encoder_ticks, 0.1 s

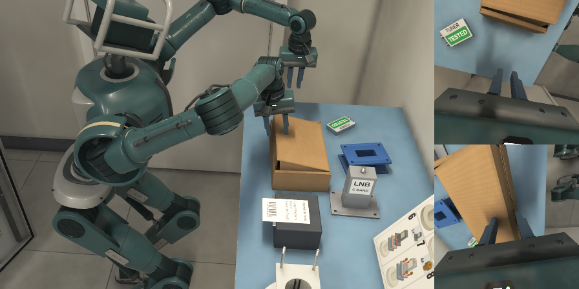R joints 124 8 -111 89 -66 74 -17, 462 21 109, 19 0 -98, -98 -1 -19, 39. L joints 126 35 -119 80 120 -89 -50, 517 222 143, 0 0 -100, -100 -4 0, 18. Torso joints 243. Base. Camera 359 -1038 935, -5 76 -64, 100 7 1
3459,2138,788,3060,1300,2893,1853,39,3480,2447,698,2961,3408,1031,1480,18,243,0,0,2048

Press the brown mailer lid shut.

3408,2117,797,2944,1401,2975,1749,39,3480,2446,698,2960,3408,1031,1480,18,243,0,0,2048
